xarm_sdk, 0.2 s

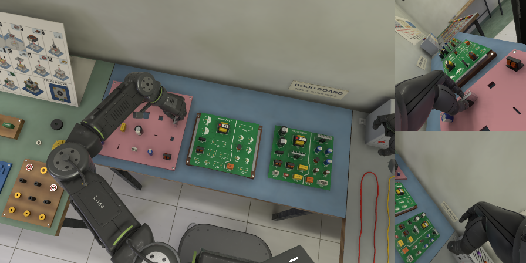R 439 -200 357, 0 0 -100, 97 26 0, 29, tips 13 10 104, 12 68 105, 6 37 63, -8 34 56, -18 32 50. L 503 296 45, 0 0 -100, 0 100 0, 2, tips 13 -28 104, 13 -49 106, 5 -36 62, -8 -34 55, -18 -33 50. Base. Camera 152 145 1009, 31 7 -95, 22 -98 0
right.set_servo_cartesian([439.0, -199.6, 356.5, 179.9, 0.1, 104.9])
right.set_gripper_position(311)
right.move_thumb(12.5, 10.2, 104.3)
right.move_index(12.1, 68.0, 105.1)
right.move_middle(5.5, 36.6, 62.6)
right.move_ring(-8.1, 33.6, 55.6)
right.move_little(-17.8, 32.5, 50.1)
left.set_servo_cartesian([503.1, 295.5, 45.3, 180.0, 0.0, -179.8])
left.set_gripper_position(22)
left.move_thumb(12.8, -28.1, 104.3)
left.move_index(13.1, -49.3, 105.7)
left.move_middle(5.2, -36.3, 62.3)
left.move_ring(-8.2, -34.0, 55.2)
left.move_little(-17.9, -32.5, 50.2)
base.move(0.0, 0.0, 0.0)

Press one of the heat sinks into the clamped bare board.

right.set_servo_cartesian([439.2, -199.5, 356.4, 179.9, 0.1, 104.9])
right.set_gripper_position(312)
right.move_thumb(12.5, 10.3, 104.3)
right.move_index(12.1, 68.4, 105.1)
right.move_middle(5.5, 36.6, 62.3)
right.move_ring(-8.2, 34.0, 55.1)
right.move_little(-17.6, 32.5, 50.3)
left.set_servo_cartesian([503.4, 294.6, 49.5, 180.0, -0.1, -179.8])
left.set_gripper_position(0)
left.move_thumb(13.8, -37.1, 102.3)
left.move_index(15.1, -40.3, 102.7)
left.move_middle(5.2, -36.3, 60.3)
left.move_ring(-8.2, -34.0, 53.2)
left.move_little(-17.9, -32.5, 48.2)
